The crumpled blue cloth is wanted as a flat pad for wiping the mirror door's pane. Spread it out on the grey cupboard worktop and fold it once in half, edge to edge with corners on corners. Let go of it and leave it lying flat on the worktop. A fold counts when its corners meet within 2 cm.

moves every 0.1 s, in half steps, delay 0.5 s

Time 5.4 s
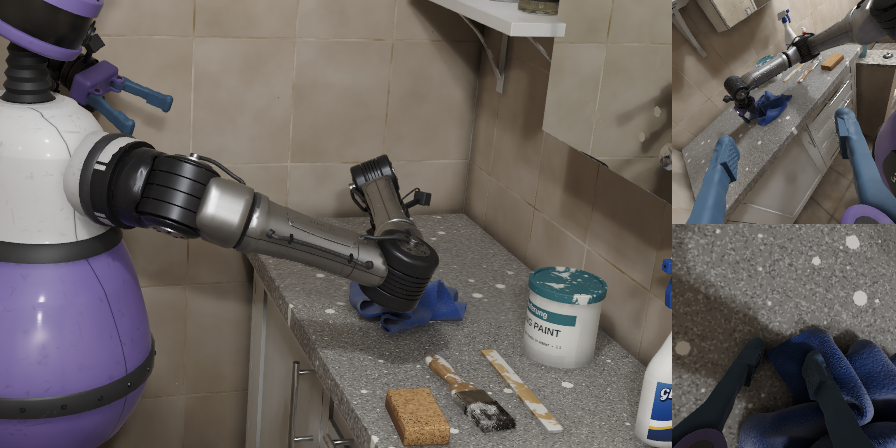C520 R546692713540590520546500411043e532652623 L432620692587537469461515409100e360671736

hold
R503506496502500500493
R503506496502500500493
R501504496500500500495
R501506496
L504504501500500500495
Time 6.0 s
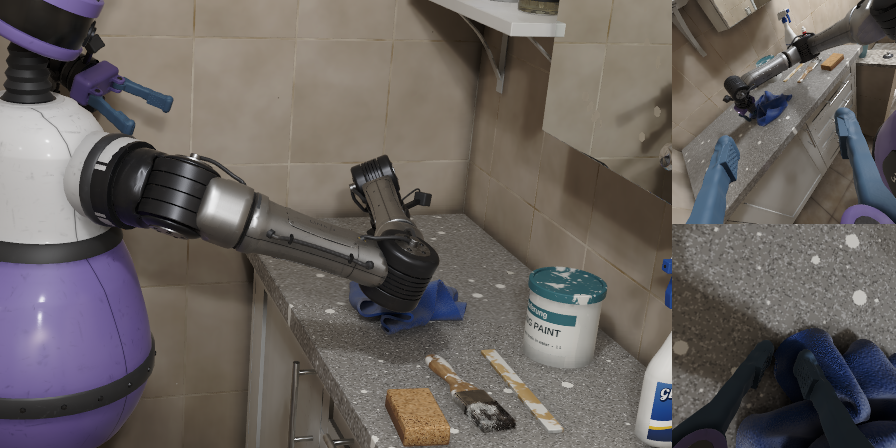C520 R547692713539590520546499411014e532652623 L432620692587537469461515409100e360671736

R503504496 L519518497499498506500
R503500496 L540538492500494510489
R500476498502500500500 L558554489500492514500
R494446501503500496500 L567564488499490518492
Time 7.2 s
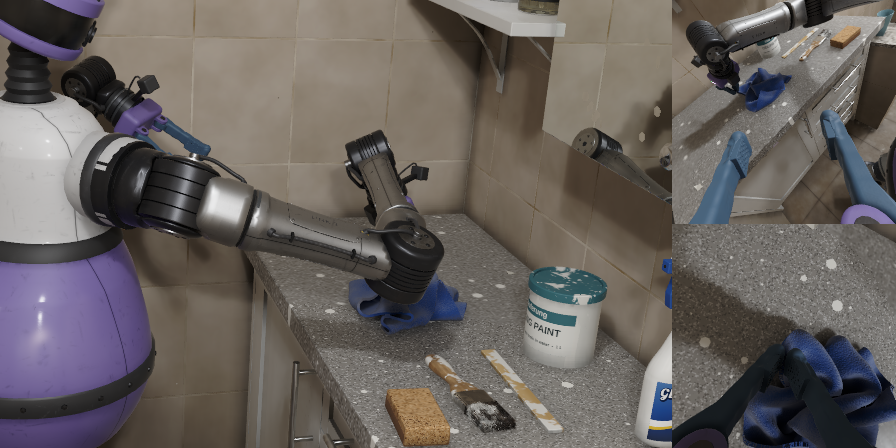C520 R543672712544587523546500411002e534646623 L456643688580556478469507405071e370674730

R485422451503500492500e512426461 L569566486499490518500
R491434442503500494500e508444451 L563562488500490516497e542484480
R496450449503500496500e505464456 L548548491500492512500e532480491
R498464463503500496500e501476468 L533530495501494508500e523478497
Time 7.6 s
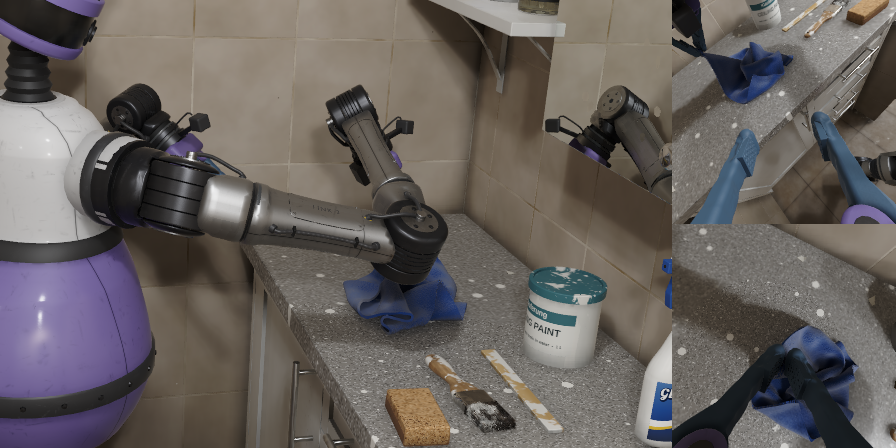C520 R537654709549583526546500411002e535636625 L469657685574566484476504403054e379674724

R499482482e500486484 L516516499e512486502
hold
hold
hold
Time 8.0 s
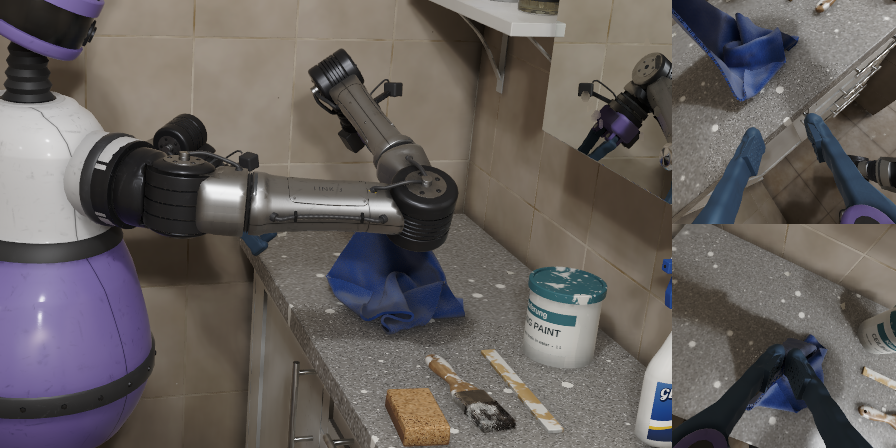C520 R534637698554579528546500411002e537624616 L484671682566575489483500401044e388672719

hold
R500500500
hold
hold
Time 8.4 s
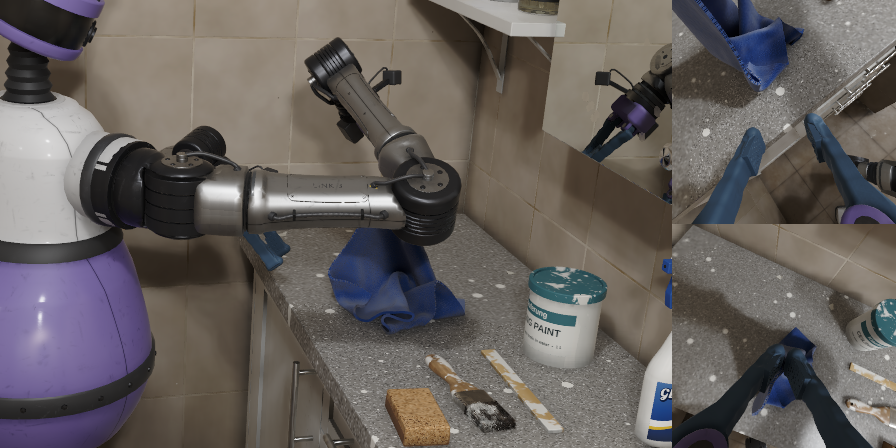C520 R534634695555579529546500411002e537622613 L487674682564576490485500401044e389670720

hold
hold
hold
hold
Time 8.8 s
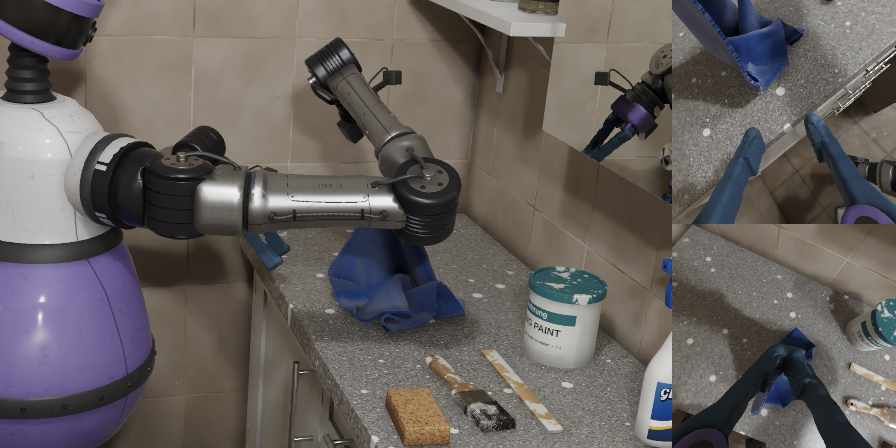C520 R534634695555579529546500411002e537622613 L487674682564576490485500401044e389670720

hold
hold
hold
hold
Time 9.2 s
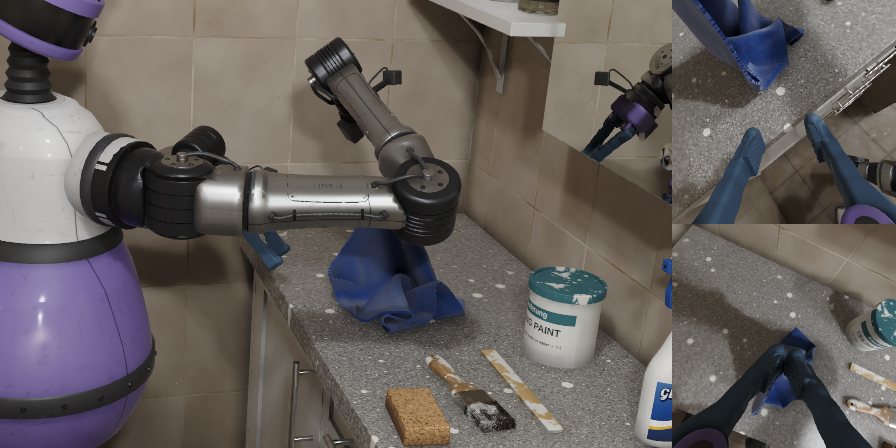C520 R534634695555579529546500411002e537622613 L487674682564576490485500401044e389670720

hold
hold
hold
hold
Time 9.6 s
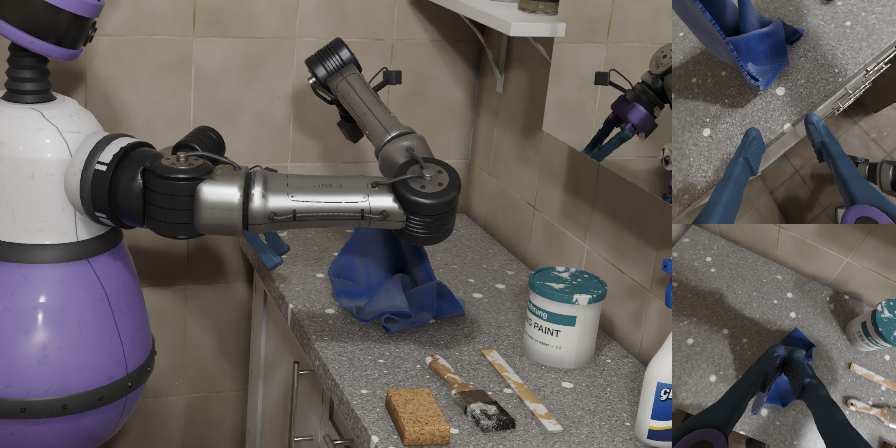C520 R534634695555579529546500411002e537622613 L487674682564576490485500401044e389670720

hold
hold
hold
hold
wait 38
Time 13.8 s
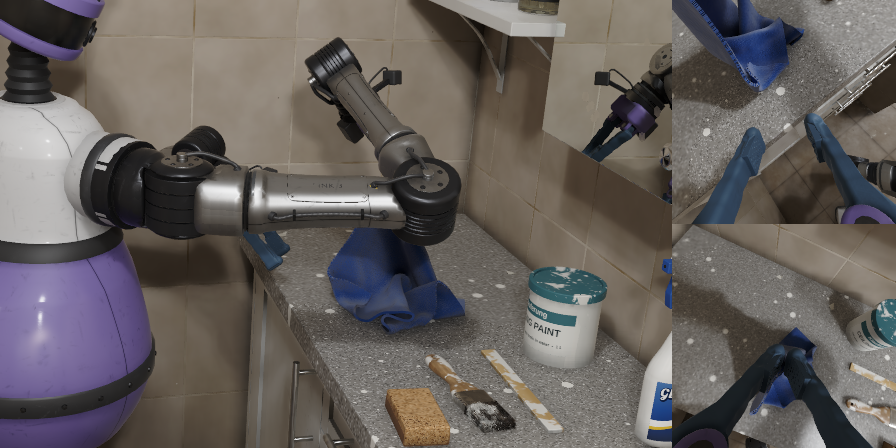C520 R534634695555579529546500411002e537622613 L487674682564576490485500401044e389670720

hold
hold
hold
hold
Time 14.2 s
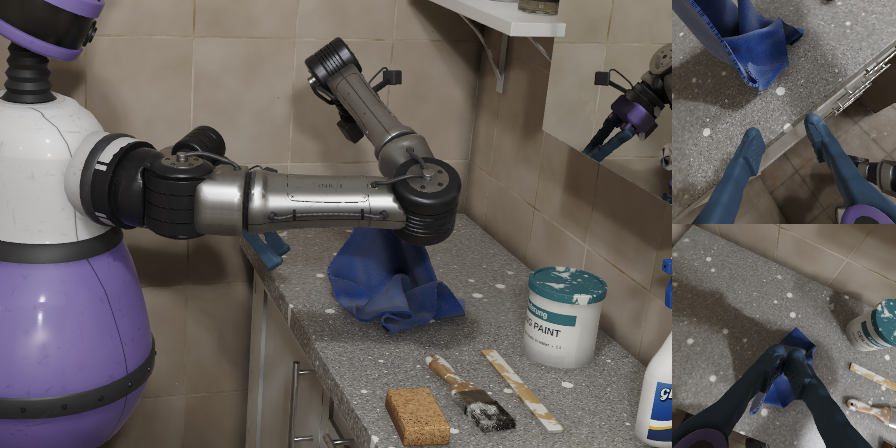C520 R534634695555579529546500411002e537622613 L487674682564576490485500401044e389670720

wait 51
R490482498502500500500e497482504
R478462499504500499500e497468508
R472452500505498497500e497462508
R472454500505498497500e497464506
R474454500506498499500e495464505
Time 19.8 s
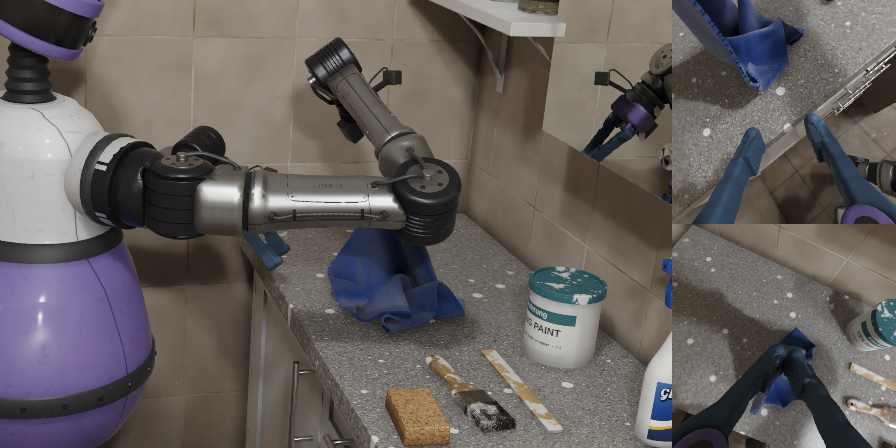C520 R534634695555579529546500411002e537622613 L487674682564576490485500401044e389670720

R474454500506498499500e493462505
R476458500504498499500e493464505
R480464501504500499500e493468503
R488478500e496478499
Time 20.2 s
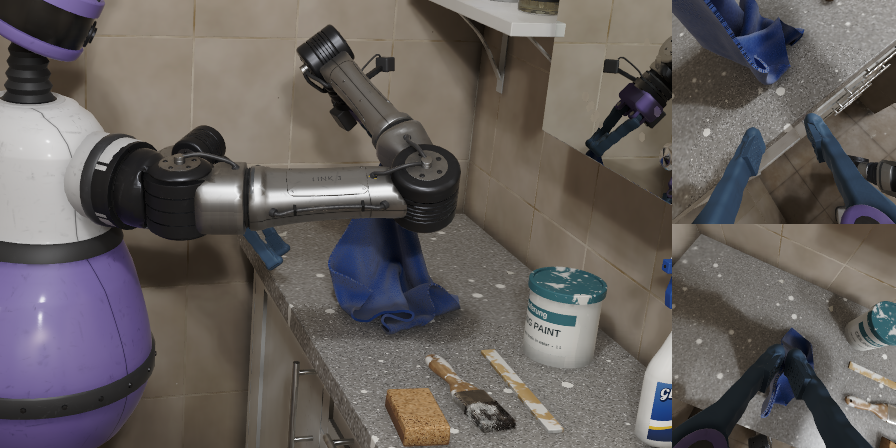C520 R528625695556576532547503412002e537614615 L487673682564576490485500401044e389670720

hold
hold
hold
hold
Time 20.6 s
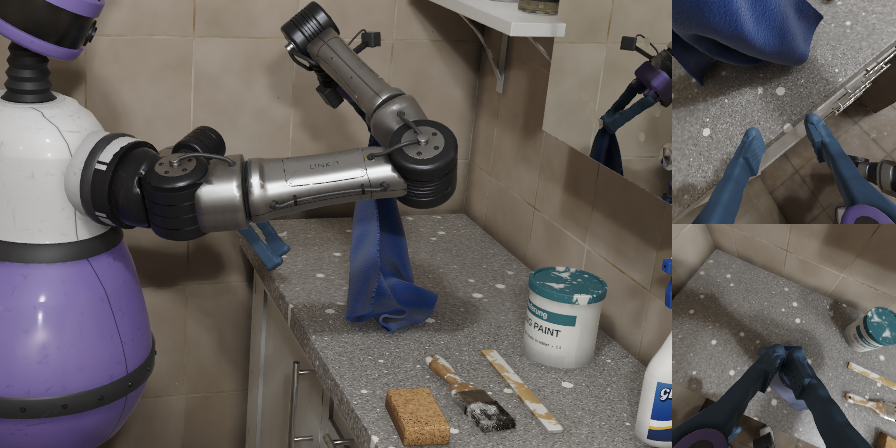C520 R524617695556575535548505412002e535607616 L487674682564576490485500401044e389670720

hold
hold
hold
hold
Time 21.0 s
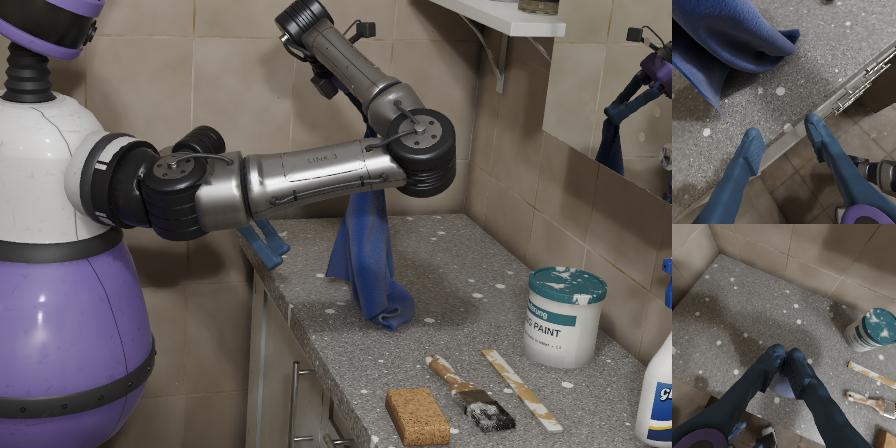C520 R523615695557574536547506412002e535606616 L487674682564576490485500401044e389670720

hold
hold
hold
hold
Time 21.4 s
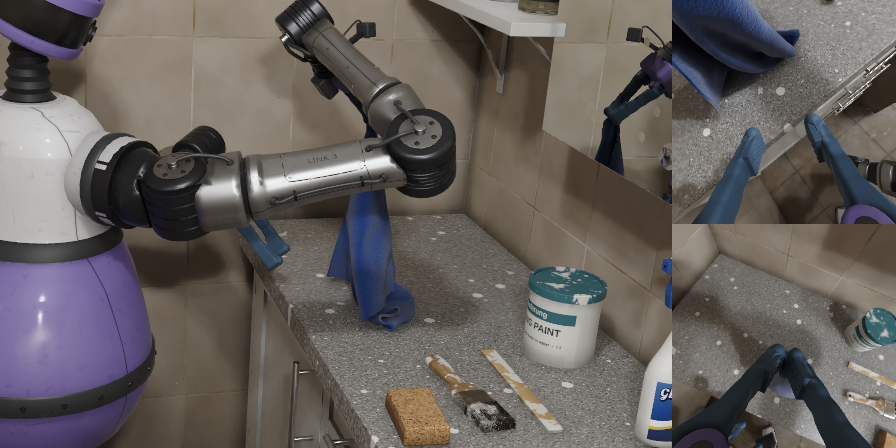C520 R523615695557574536547506412002e535606616 L487674682564576490485500401044e389670720

hold
hold
hold
hold
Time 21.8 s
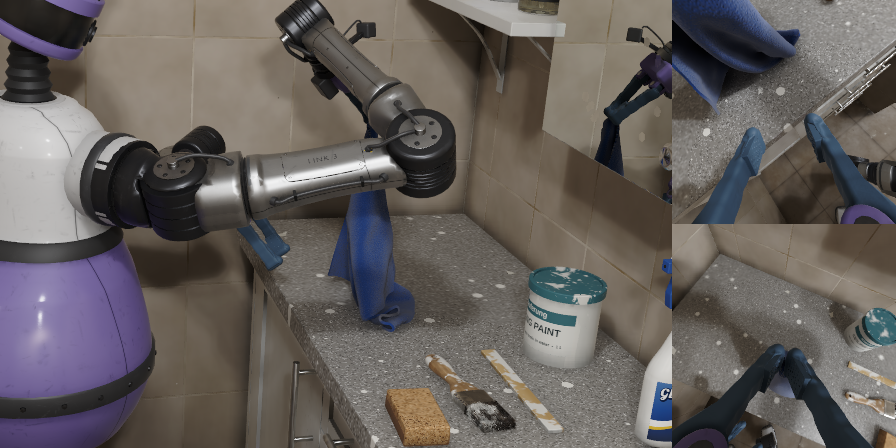C520 R523615695557574536547506412002e535606616 L487674682564576490485500401044e389670720

hold
hold
hold
hold
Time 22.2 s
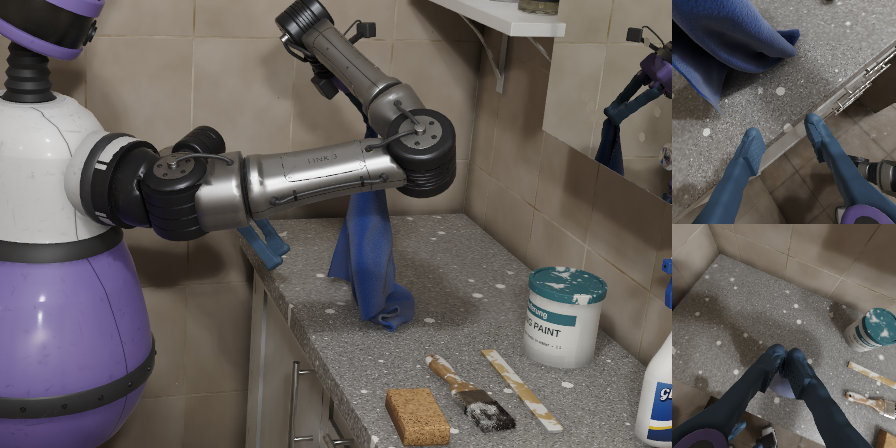C520 R523615695557574536547506412002e535606615 L487674682564576490485500401044e389670720

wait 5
L515506523499492492500
L530512543500482484497
L536516554499478480500
L539516559499476478497e479504515
L539514561500474476500e482504513
L537512558500476476500
L533514550501480478500
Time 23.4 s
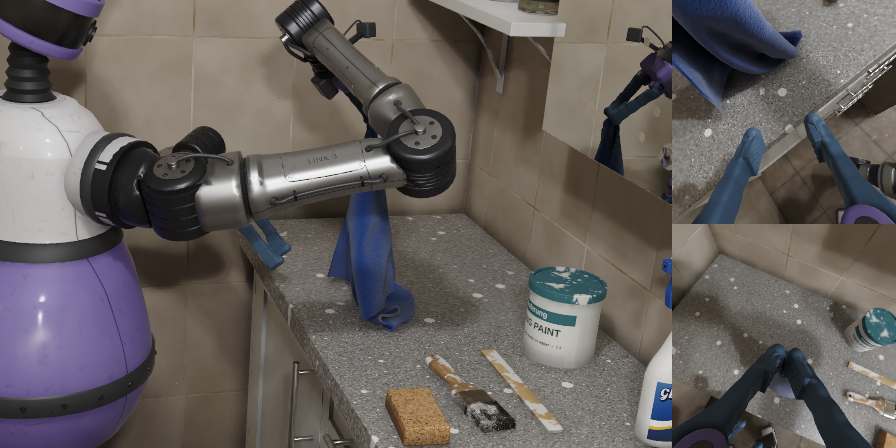C520 R523615695557574536547506412002e535606616 L490675687569573494491501400042e387671720

L524510540501482482500
L513504522
hold
hold
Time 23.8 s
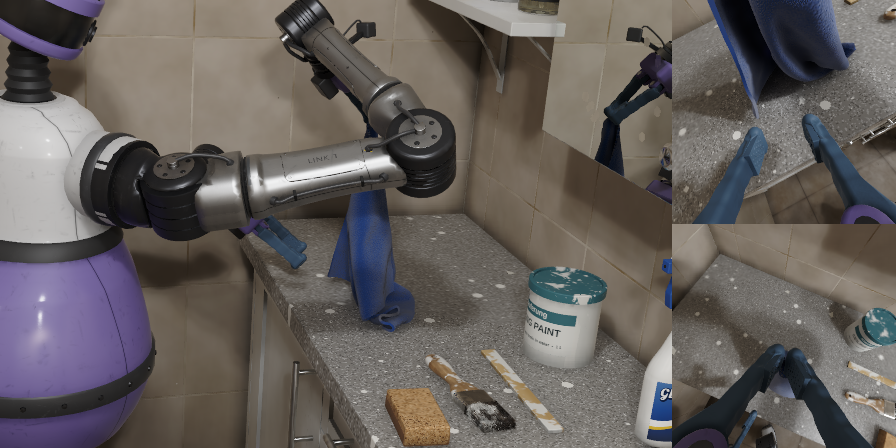C520 R523615695557574536547506412002e535606616 L497678698579561506507501400039e384673721

hold
hold
hold
L514508500
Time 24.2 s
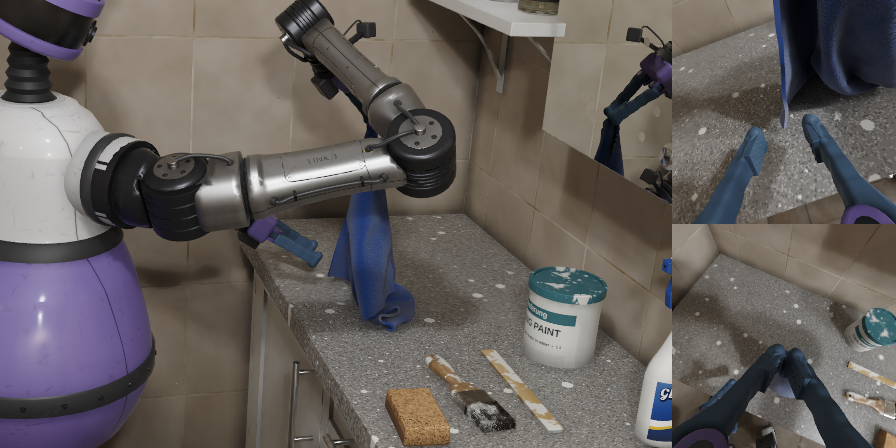C520 R523615695557574536547506412002e535606616 L502680705583553514517500401039e383676719

L528516502e516486500
L534520503e519476507
L532520503e520478503
L530518503e520478501
L526516502e518476503
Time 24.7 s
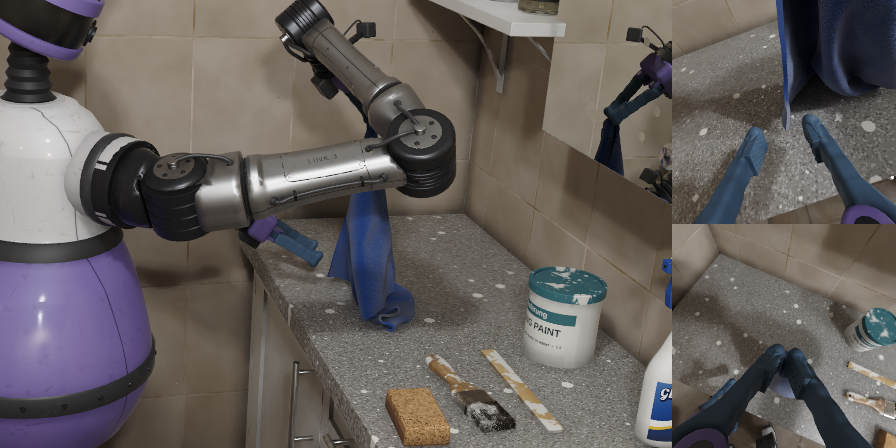C520 R523615695557574536547506412002e535606616 L504681705583553514517500401039e384676719

L516508502e512482504
L506504501e504494501
hold
hold
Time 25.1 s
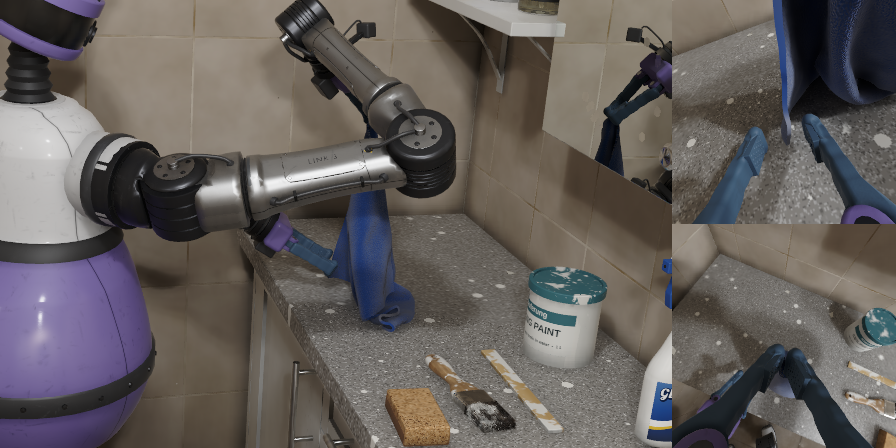C520 R523615695557574535547506412002e535606616 L510685706583553515517500401039e388671719

L500500500500500500461
hold
L502500500
hold
L500500500
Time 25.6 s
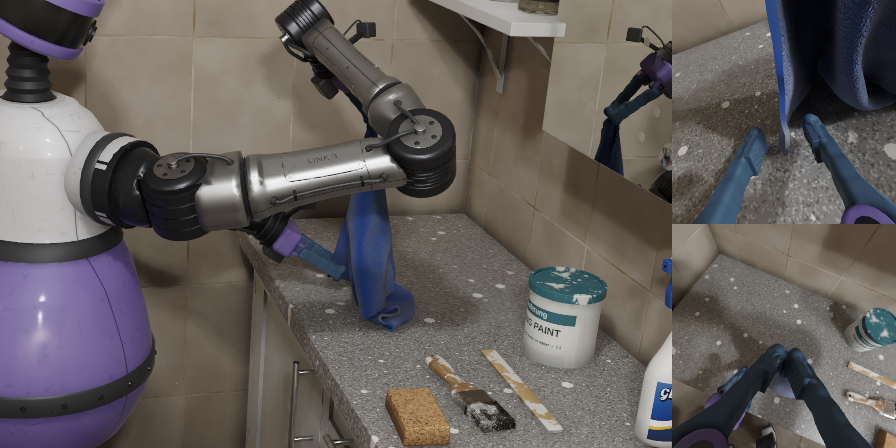C520 R523615695557574536547506412002e535606616 L512686706583553514517500401039e390669720

hold
hold
L502502500
hold
L502502500
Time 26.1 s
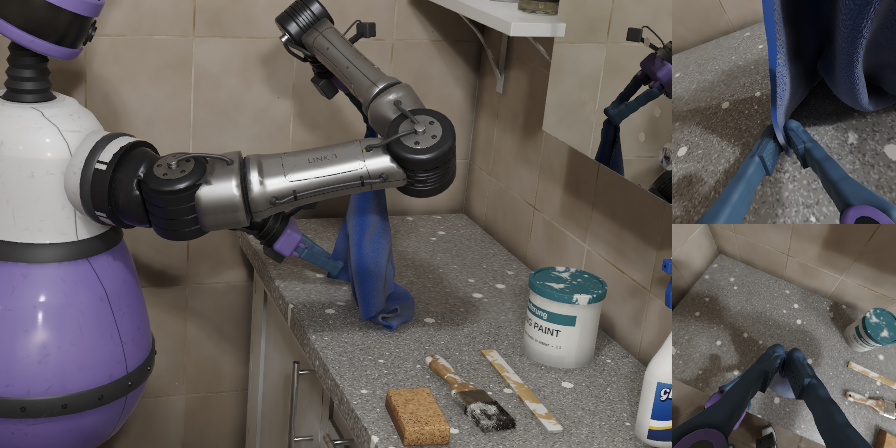C520 R523615695557574536547506412002e535606616 L512686706583553514517500401002e390668719

hold
hold
L502500500
hold
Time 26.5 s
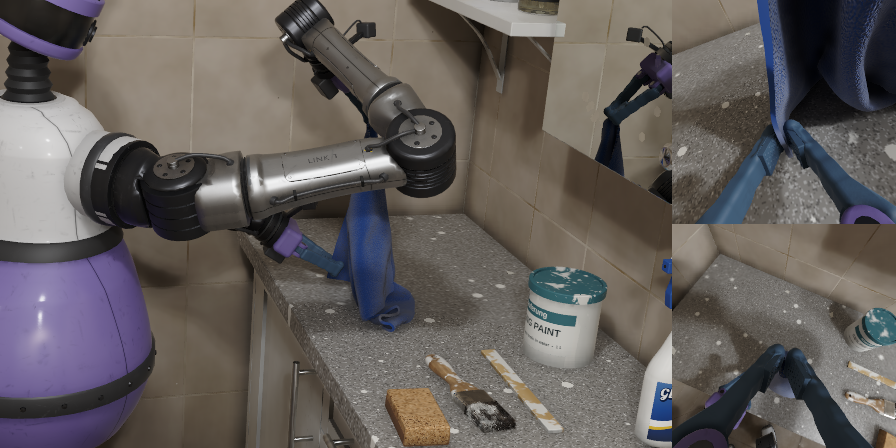C520 R523615695557574536547506412002e535606616 L513686706583553514517500401002e390668719

hold
hold
hold
hold
hold
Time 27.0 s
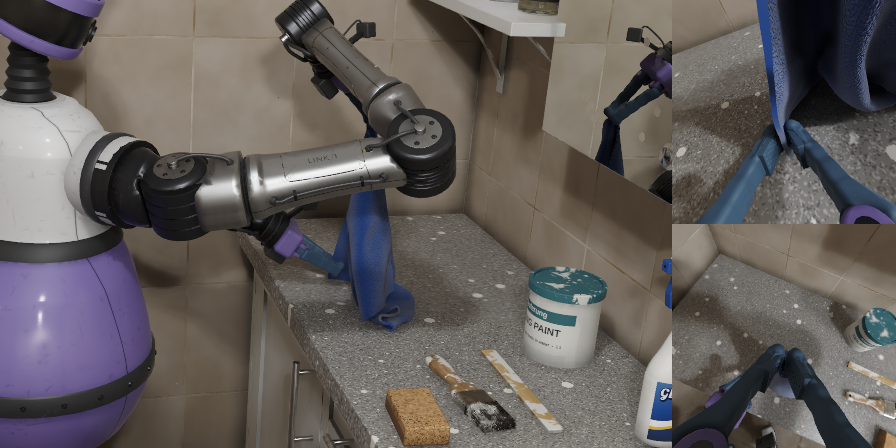C520 R523615695557574536547506412002e535606616 L513686706583553514517500401002e390668719

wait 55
R502500500 L498496498
R517500497500498498500e501498482 L496476487e505484509
R531502493e501498466 L494454475500502500500e511462522
R542502488500498500500e502504464 L494436463500506502500e515454521
R547500487498496500500 L492426460499506504500e519444519
R552502488 L490422458499506504500e521434520
R557502487498496498500 L489422456499506504500
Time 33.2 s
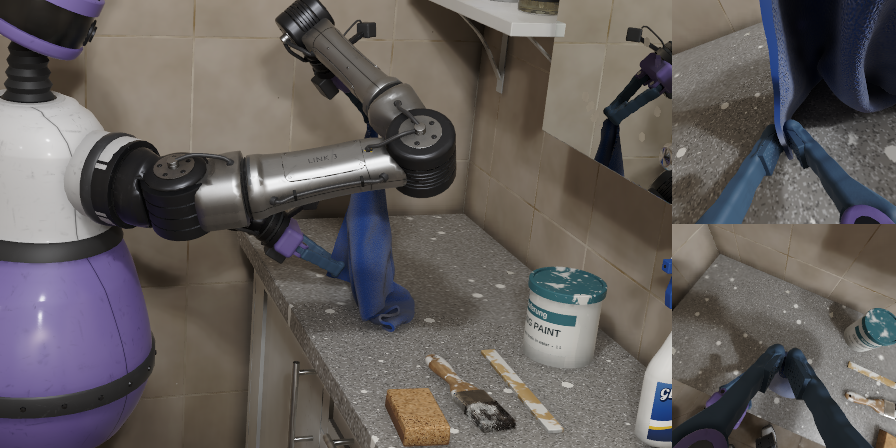C520 R524615694557574536548506412002e535605614 L513684705583553514517500401002e391667720

R559502487 L491420454499506504500e523438508
R559500485498496498500 L491420454499506504500e523426508
R559502485 L490422458499506504500e522436499
R559502487498496500500 L491420456500506502500e518430499
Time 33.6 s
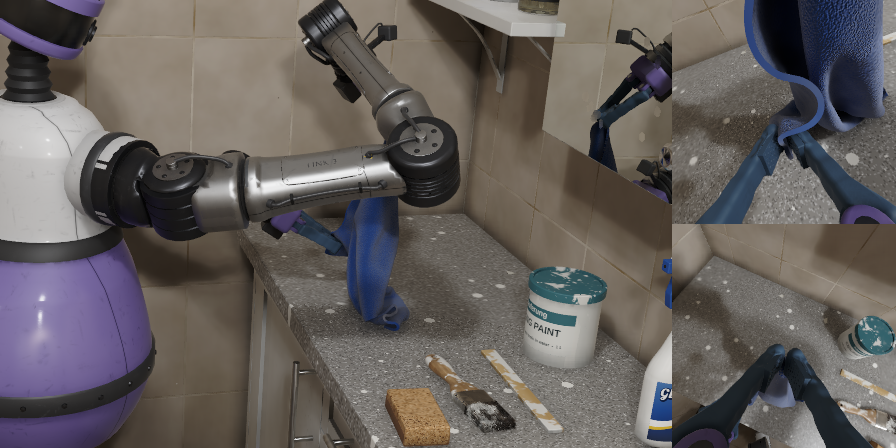C520 R536615692556574536550504413002e536607606 L510666696583555511513500401002e394655725

R561502485 L491422456500506502500e517426497
R559500485498498498500 L491422456499506504500e518436489
R557500487498496498500 L490420458499506504500e519440485
R555502486498496498500 L490420458500506502500e512424486
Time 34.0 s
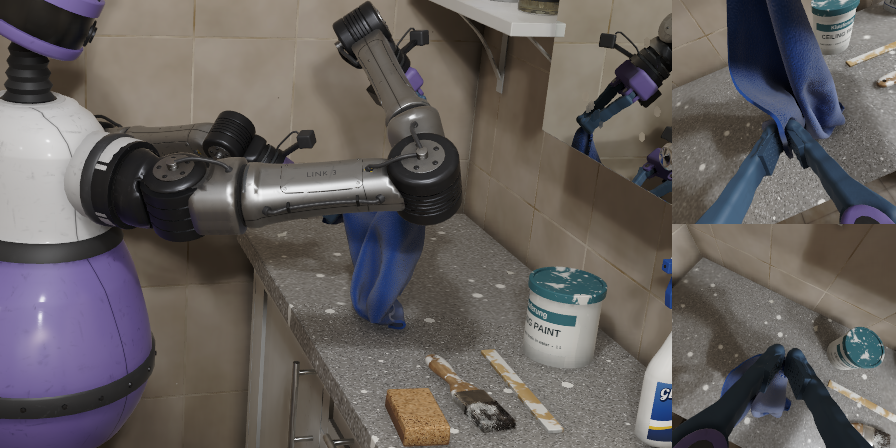C520 R548616689556574537552503415002e536611600 L509651687582557507509500400002e399641726

R548500489 L492422458500506502500e506410485
R540500490500498498500 L490428460500506502500e503414482
R534500491 L491442468500506502500e499430484
R527500494500498498500 L495460479e496444487
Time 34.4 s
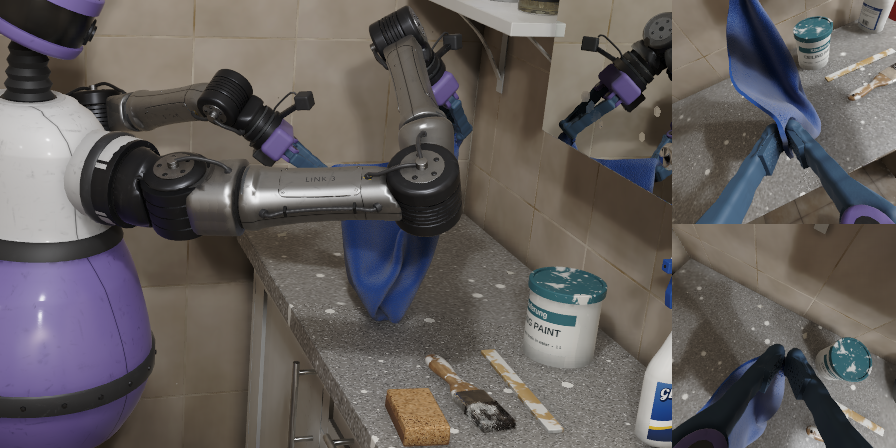C520 R562616686555575537555501416002e535613596 L506631676581559503504500400002e403626724

R517500497 L498480490
hold
hold
hold
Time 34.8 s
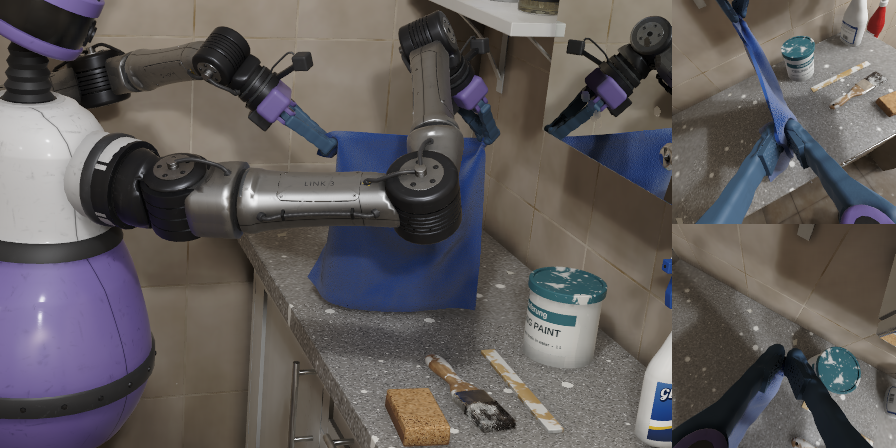C520 R571616684555574538556501417002e535614593 L505617668580560500501500400002e404608720

hold
hold
hold
hold
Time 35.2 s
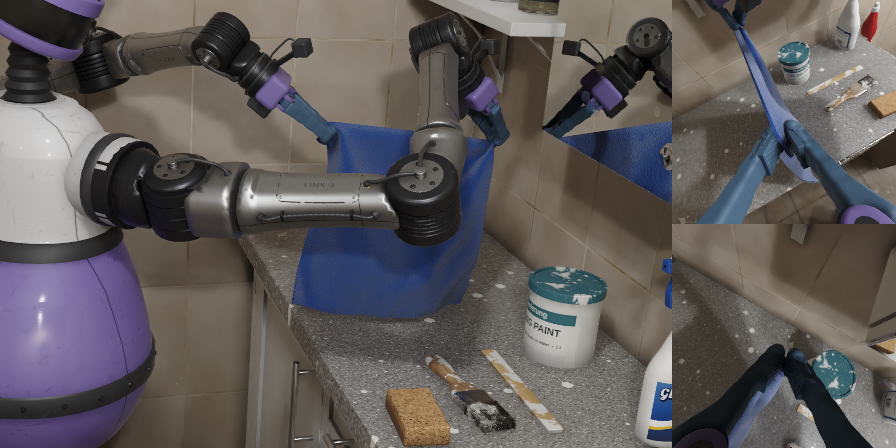C520 R572616683555574538556500417002e535615593 L505616668580560500500500400002e403604719

hold
hold
hold
hold
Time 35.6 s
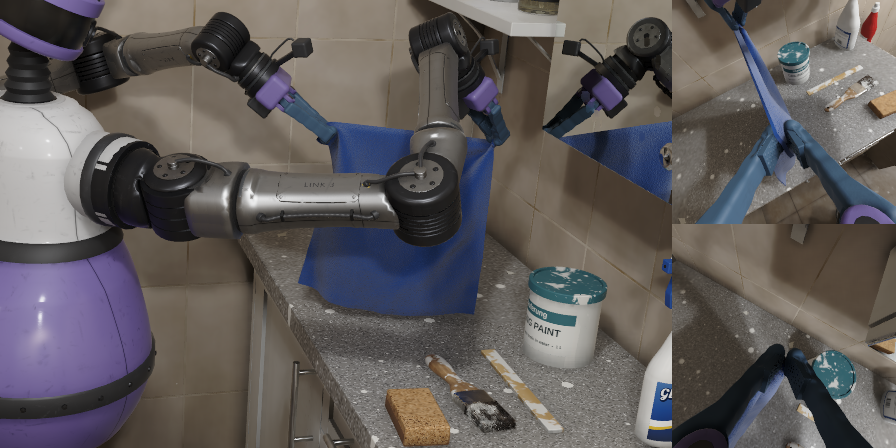C520 R572616683555574538556500417002e535615593 L505616668580560500500500400002e403604719

hold
hold
hold
hold
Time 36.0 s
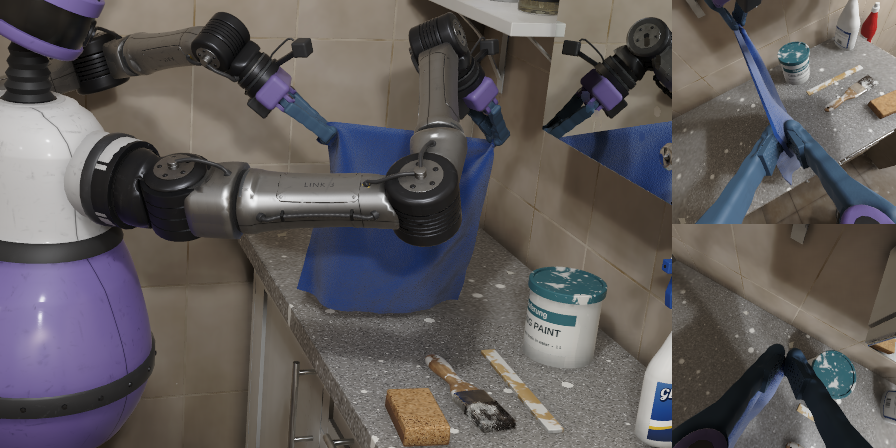C520 R572616683555574538556500417002e535615593 L505616668580560500500500400002e403604719

hold
hold
hold
hold
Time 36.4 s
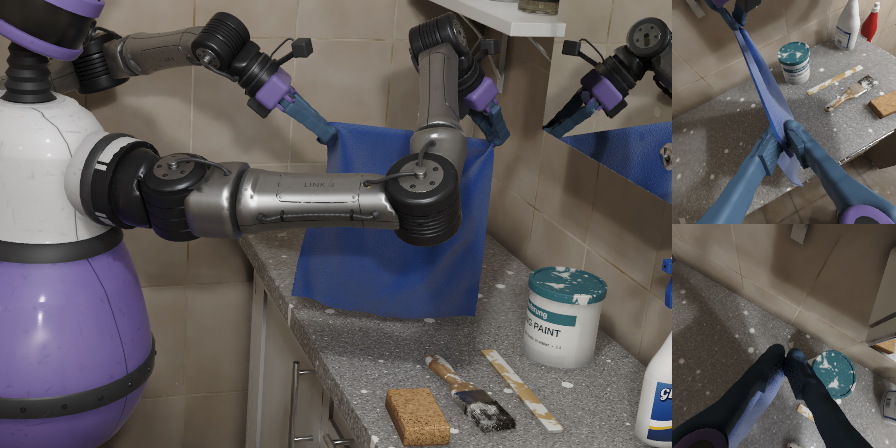C520 R572616683555574538556500417002e535615593 L505616668580560500500500400002e403604719

hold
hold
hold
hold
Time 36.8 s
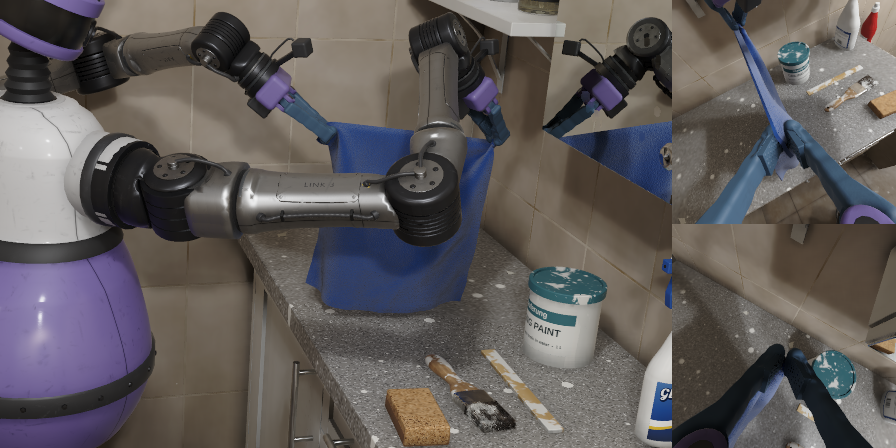C520 R572616683555574538556500417002e535615593 L505616668580560500500500400002e403604719

hold
hold
hold
hold
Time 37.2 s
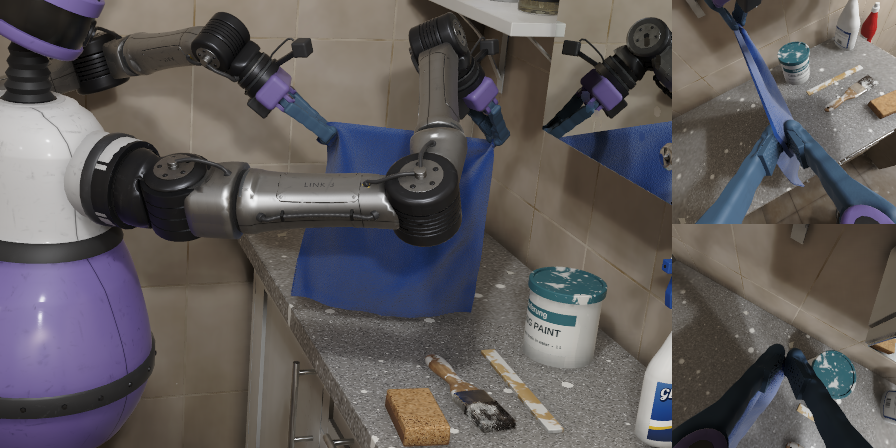C520 R572616683555574538556500417002e535615593 L505616668580560500500500400002e403604719

hold
hold
hold
hold
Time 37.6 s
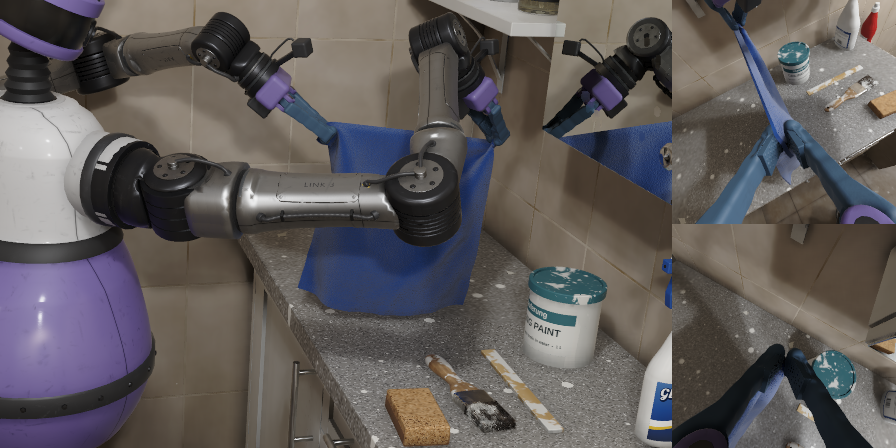C520 R572616683555574538556500417002e535615593 L505616668580560500500500400002e403604719

hold
hold
hold
hold
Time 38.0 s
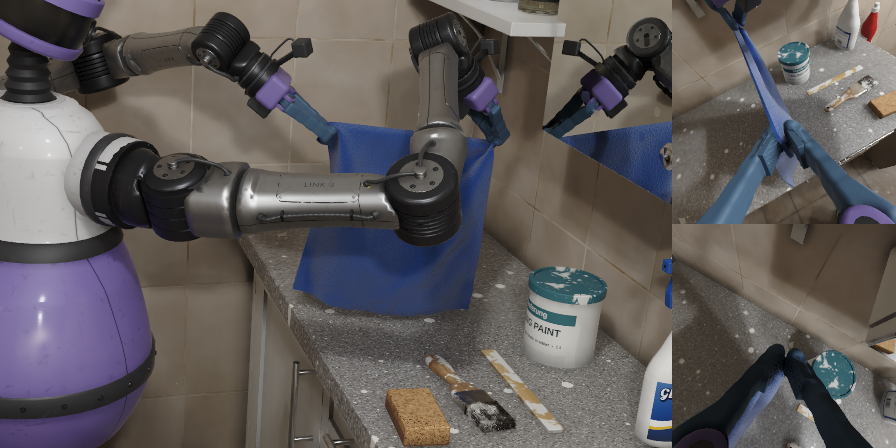C520 R572616683555574538556500417002e535615593 L505616668580560500500500400002e403604719

hold
hold
hold
R494514527498500502500 L494514525499500504500
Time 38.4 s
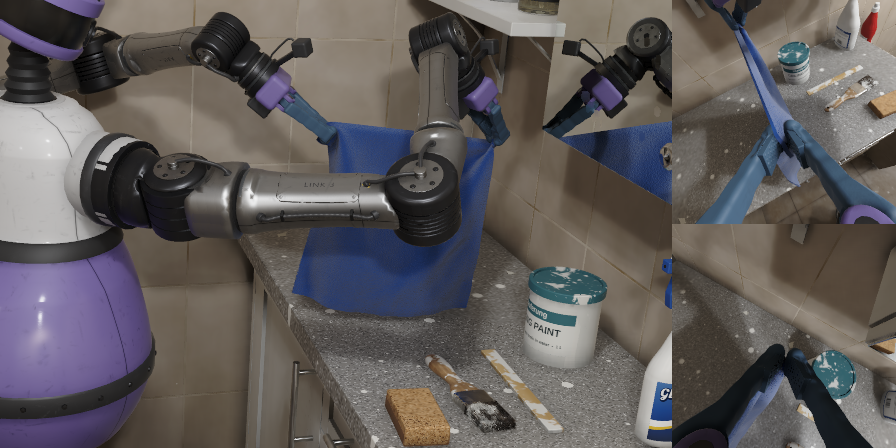C520 R572616683555574538556500417002e535615593 L505616668580560500500500400002e403604719

R484528552 L488528553499496508500
R479538568498500502500 L483538570498494510500
R479540570497500504500 L483542572498494512500
R482544566497500504500 L485546569498494512500
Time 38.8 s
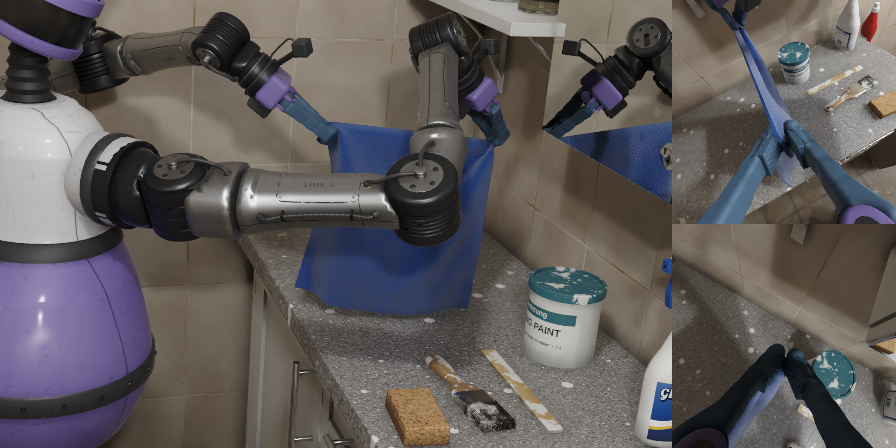C520 R572616684555574538556501417002e535615593 L505616668580561500500500400002e403604719

R482550566499500504500 L485552569498494512500
R481560568499500504500 L485560569498494512500
R483566568497500504500 L485568569500492514500
R486570567497498504500 L485572569500492514500
